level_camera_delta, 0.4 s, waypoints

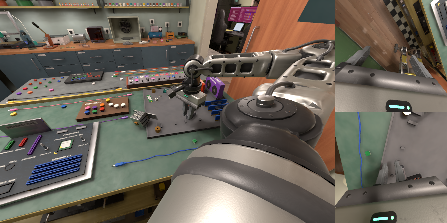R 85 352 399, 0 100 0, -66 0 75, 19. L -500 120 -204, 0 100 0, 57 0 82, 110. Base. Head -55 40. Camera 437, 0 64 77, 100 0 0

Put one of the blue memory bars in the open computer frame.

R643510535500540500500 L500500500
